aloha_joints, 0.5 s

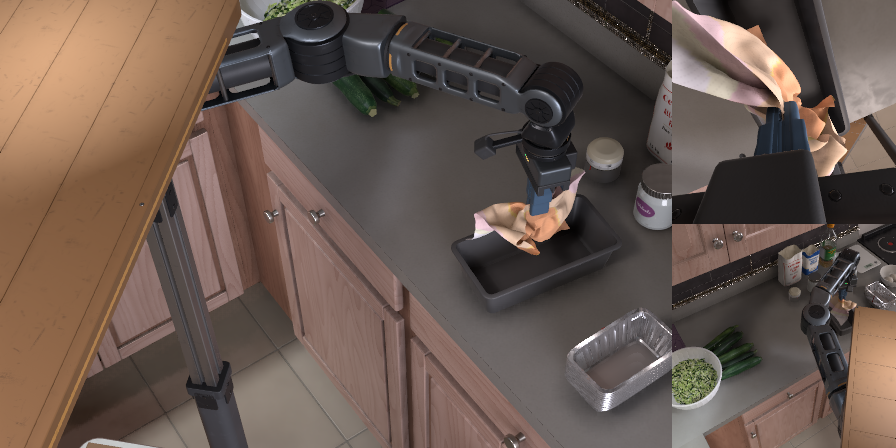R joints 56 94 90 55 86 93 134, 407 -703 165, 0 1 -100, -91 -42 0, 3. Torso joints 377. Camera -690 -710 1370, 63 19 -75, 21 -98 -7
[0.980, 1.644, 1.571, 0.953, 1.508, 1.618, 2.340, 0.03, 0.377]

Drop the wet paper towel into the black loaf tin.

[0.958, 1.595, 1.593, 1.026, 1.535, 1.570, 2.585, 0.05, 0.377]
